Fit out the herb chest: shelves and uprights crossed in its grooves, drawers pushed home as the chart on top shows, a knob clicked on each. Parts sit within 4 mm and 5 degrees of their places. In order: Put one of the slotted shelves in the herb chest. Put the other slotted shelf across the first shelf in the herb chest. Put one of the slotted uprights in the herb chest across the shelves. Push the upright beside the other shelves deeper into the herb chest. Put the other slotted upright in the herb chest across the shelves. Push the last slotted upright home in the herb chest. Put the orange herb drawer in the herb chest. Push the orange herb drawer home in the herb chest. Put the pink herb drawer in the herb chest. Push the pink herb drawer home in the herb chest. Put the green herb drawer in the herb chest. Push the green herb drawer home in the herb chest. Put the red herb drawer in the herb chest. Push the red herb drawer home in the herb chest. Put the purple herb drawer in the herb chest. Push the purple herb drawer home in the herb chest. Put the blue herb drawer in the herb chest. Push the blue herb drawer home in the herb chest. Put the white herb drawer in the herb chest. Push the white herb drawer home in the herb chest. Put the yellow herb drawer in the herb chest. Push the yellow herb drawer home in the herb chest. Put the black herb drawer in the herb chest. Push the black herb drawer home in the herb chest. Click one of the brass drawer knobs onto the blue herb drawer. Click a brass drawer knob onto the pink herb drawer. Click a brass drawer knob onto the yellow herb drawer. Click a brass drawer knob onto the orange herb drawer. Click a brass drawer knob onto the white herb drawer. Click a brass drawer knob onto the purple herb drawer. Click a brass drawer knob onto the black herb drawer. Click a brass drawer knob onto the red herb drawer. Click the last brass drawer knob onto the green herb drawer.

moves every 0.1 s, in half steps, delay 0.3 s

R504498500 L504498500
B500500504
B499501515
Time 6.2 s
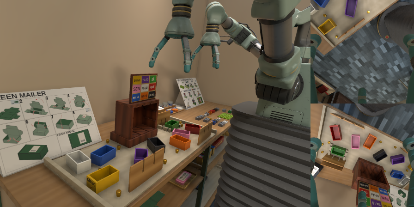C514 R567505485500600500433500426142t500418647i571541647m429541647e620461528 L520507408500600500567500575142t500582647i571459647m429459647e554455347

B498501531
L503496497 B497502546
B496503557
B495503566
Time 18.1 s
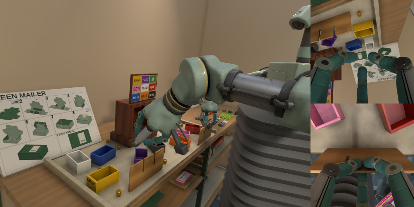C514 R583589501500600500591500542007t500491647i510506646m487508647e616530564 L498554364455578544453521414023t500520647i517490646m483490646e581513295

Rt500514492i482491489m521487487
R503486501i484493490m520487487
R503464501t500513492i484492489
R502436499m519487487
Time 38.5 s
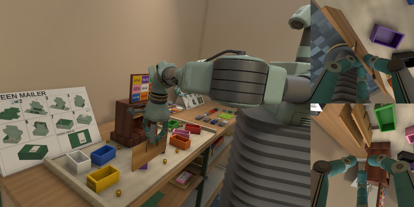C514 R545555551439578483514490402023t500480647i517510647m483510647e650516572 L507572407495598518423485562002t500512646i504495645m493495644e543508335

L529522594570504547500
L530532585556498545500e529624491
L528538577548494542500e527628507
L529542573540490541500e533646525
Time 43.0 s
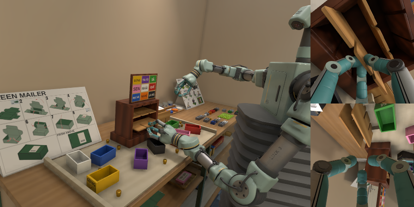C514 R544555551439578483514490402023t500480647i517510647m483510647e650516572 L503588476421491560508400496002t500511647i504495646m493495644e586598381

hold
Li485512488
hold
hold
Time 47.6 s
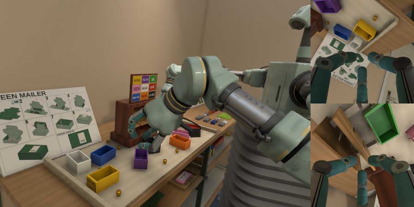C514 R524578547484596479490477403023t500480647i517510647m483510647e605519559 L498554365454577543527559424024t500520647i517490647m483490647e577535299

R503516501
R503534501502500499500
R504544500
R504544500t500504500i496498500m504498500
R503538501t500505500m505497500
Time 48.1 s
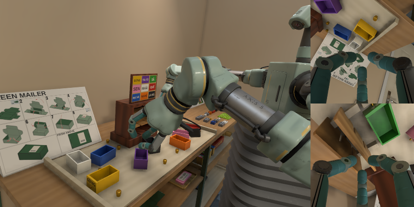C514 R524579548484596479490477403023t500480647i517510647m483510647e605520559 L498554365454577543527559424024t500520647i517490647m483490647e577535299

R503532501t500505500i496497500
R502520499t500505500i495497500m505497500
Rt500505500m505497500
Rt500505500i495497500m505497500
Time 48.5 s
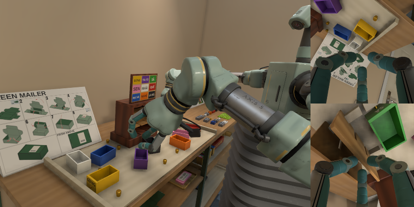C514 R525587548485597480490478403017t500483647i515509647m486508647e604524558 L498554365454577543527559424024t500520647i517490647m483490647e577535299

Ri499500500m501500500
Rt500505497i491495495m508496495
Rt500510493i484490489m514493490
Rt500514491i479487485m519491487
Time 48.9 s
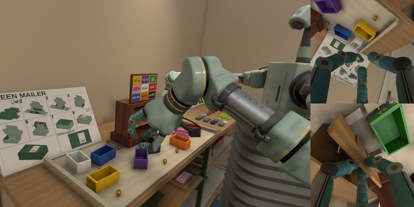C514 R524590548485597479490478403008t500489647i512507648m490505647e604525558 L498554365454577543527559424024t500520647i517490647m483490647e577535299

Rm516494490
Rt500512493m515495491
Ri482487487
R503484501
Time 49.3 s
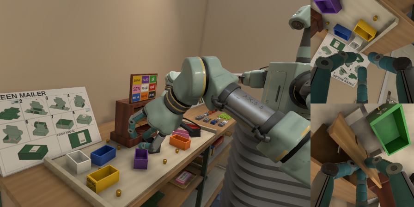C514 R524590548485597479490478403002t500491645i510507646m494502644e604525558 L498554365454577543527559424024t500520647i517490647m483490647e577535299

R503464501m515496492
R503438497501498502500
R504420489501496502500
R506406464502484504500e496452502
R507404429505470506500i481487487m515498492
R512404391509454511500
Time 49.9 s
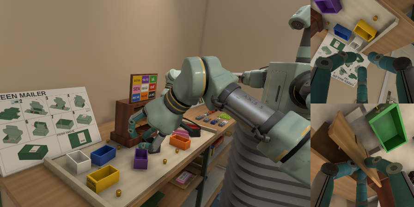C514 R524586548485597480490478403002t500492645i511506646m494502645e604523558 L498554365454577543527559424024t500520647i517490647m483490647e577535299

R518406369513444514500
R524414355515440518500
R529426346517440519500t501511494i481486486
R536442341522440521500
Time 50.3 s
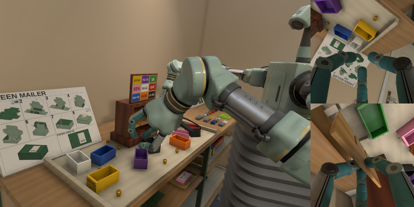C514 R525570538484597480506481402002t500492645i511506647m494502645e605515559 L498554365454577543527559424024t500520647i517490647m483490647e577535299

R536456337529440524500
R535474335538440527500t501512494m515499493
R531492335547440531500
R520510341558444535500
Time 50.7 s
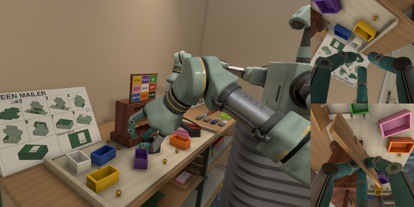C514 R529557512480597484541494409002t500492645i511506647m494502645e602509557 L498554365454577543527559424024t500520647i517490647m483490647e577535299

R509528351568448539500
R494546366578454541500
R478558385588462544500t501511493i481485485m515500492
R462570405595472545500
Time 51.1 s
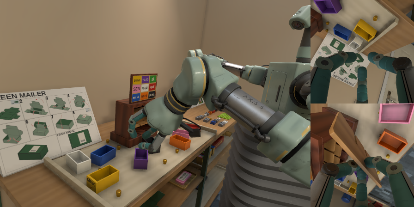C514 R533555485466594501568525431001t500492645i511506647m494502645e588502545 L498554365454577543527559424024t500520647i517490647m483490647e577535299

R450574424598480546500t500512493i481489487m515492489
R444574440596486542500
R444568453588492539500e474586288
R447556471570498530500e490604357
